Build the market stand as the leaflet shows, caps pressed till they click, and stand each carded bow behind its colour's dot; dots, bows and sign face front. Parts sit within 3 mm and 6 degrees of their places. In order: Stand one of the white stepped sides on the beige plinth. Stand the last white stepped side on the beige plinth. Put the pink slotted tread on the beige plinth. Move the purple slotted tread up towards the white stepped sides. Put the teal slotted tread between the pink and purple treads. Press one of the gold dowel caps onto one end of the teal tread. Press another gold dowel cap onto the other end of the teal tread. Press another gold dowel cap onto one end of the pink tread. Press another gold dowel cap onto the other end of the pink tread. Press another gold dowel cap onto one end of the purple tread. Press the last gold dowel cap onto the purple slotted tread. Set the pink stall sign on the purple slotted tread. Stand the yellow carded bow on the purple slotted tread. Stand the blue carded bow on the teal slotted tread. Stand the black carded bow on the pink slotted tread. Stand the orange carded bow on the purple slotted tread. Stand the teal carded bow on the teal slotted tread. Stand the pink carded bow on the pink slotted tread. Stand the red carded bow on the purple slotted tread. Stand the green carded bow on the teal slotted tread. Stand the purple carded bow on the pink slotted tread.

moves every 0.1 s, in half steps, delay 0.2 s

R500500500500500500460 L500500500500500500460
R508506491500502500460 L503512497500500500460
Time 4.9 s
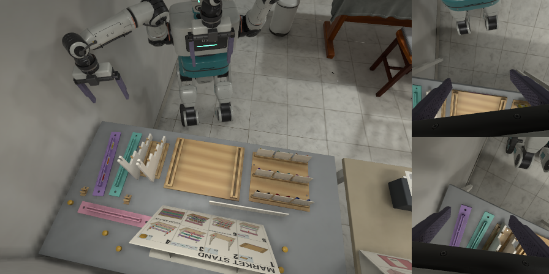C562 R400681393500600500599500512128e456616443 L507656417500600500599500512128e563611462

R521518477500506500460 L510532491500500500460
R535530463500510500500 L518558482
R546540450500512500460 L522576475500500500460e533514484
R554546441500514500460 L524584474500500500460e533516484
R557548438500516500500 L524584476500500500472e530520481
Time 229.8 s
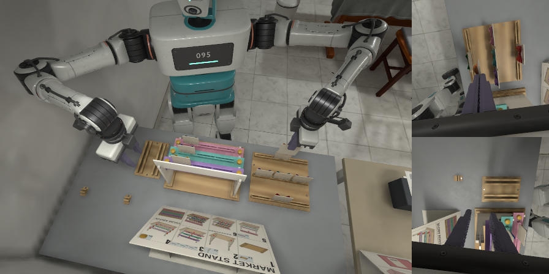C562 R441668319499600501532500595040e381614361 L577680333501600500482500402001e625611393

L399474483e441470438
L399472483e438472443
L399472483e432474444
L397472481e427476448
L397474481e422478452
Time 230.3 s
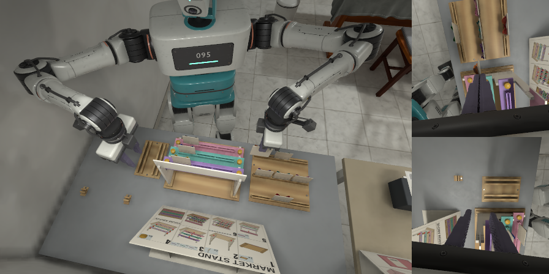C562 R441668319499600501532500595040e381614361 L548673328501600500482500402001e609602375

L399474483e420480458
L399474483e417482463
L399472483e412486467
L399474483e409490474
L406484483e413496479
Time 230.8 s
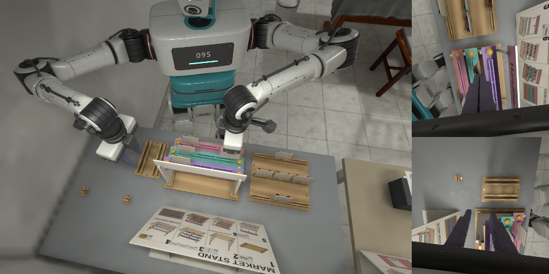C562 R441668319499600501532500595040e381614361 L519665323501600500482501402001e586596362

L417500486e422504481
L441530490e448516484
L467556493e473524485
L486556496
L496544499
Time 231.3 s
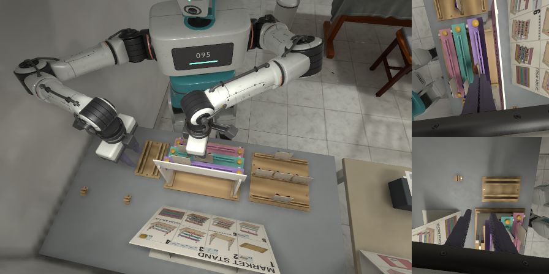C562 R441668319499600501532500595040e381614361 L498667320501600500482501402001e564596356

L502524499
hold
hold
L500500500
hold
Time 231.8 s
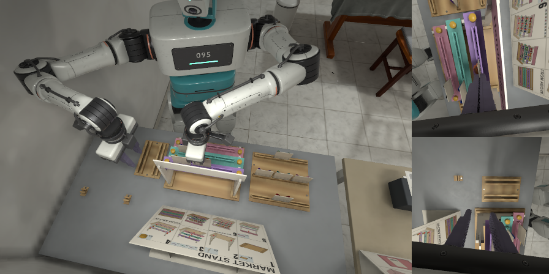C562 R441668319499600501532500595040e381614361 L497675320500600500482500402001e563601354

L500504500
L502508499
L502510499
L500510500
L500510500
L500512500
L500512500
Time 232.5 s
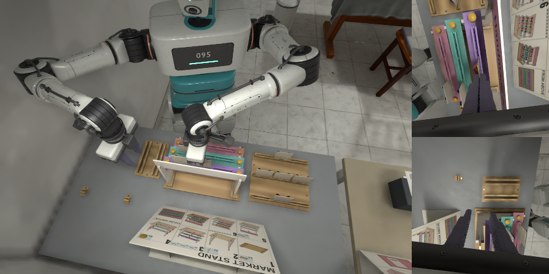C562 R441668319499600501532500595040e381614361 L497677320500600500482500402001e563602354

L500510500
L500510500
L500512500
L500510500
L500506500
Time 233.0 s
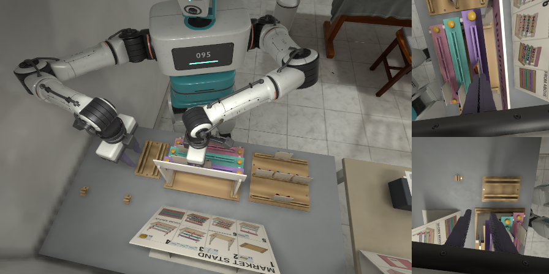C562 R441668319499600501532500595040e381614361 L497680319500600500482500402001e563603353

hold
hold
L500502500500500500519
hold
hold
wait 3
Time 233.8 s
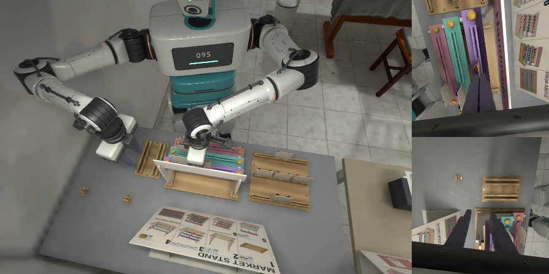C562 R441668319499600501532500595040e381614361 L497681320500600500482500402007e564604353

L500494500
L502474501
L508458500500500500508e507474510
L523458500
L537468500
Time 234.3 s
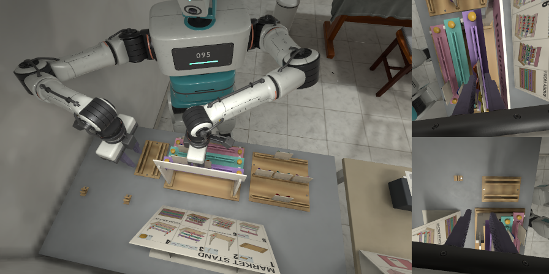C562 R441668319499600501532500595040e381614361 L497677320500600500482500402020e564603353

L541486499
L544504500
L558518498
L574526498e563508515
L587534498e570510520
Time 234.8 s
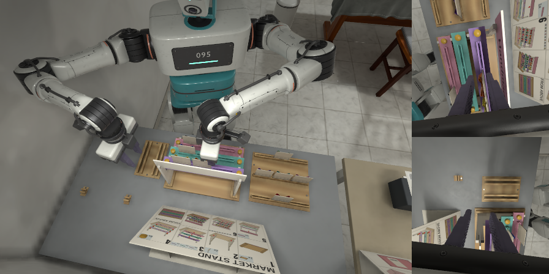C562 R441668319499600501532500595040e381614361 L508673319500600500482500402028e572599356

L591540499e575518522
L593544498e571524523
L593546498e568524528
L593546498e565524531
L593544498e561526532
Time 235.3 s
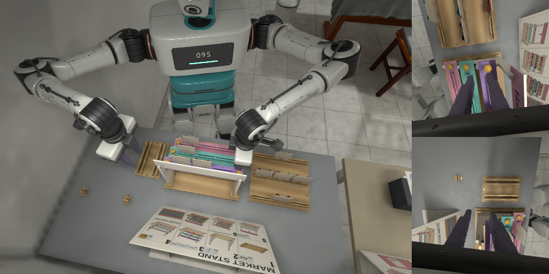C562 R441668319499600501532500595040e381614361 L533684319500600500482500402028e592604361

L593544498e555524534
L591546499
L591544497
L593544497
L589542498e536522533
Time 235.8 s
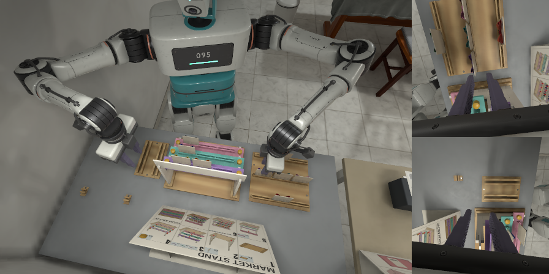C562 R441668319499600501532499595040e381614361 L559696318500600500482500402028e608611370

L579538498e530514531
L560530498
L539520499
L518508499
hold
